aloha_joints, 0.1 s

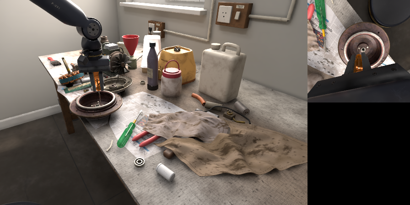R joints -1 57 74 0 49 -63, 582 8 125, 0 0 -100, -90 44 0, 19. Torso joints 570. Base. Camera 348 -702 461, 50 71 -49, 82 -58 0
[-0.016, 0.986, 1.298, -0.004, 0.858, -1.099, 0.17, 0.570, 0.000, 0.000, 0.000]

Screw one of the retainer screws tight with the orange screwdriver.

[-0.016, 0.989, 1.307, 0.005, 0.841, -0.581, 0.00, 0.570, 0.000, 0.000, 0.000]
